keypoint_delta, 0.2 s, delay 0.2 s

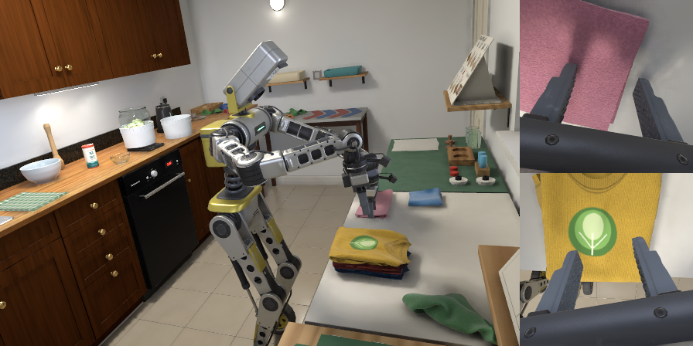R 246 499 1078, 14 99 -2, -12 0 -99, 50. L 351 679 1416, 3 100 7, -39 8 -92, 56. Base. Camera 1501, -4 31 95, 99 14 0

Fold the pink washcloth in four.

R500500500 L500507501 B500500500
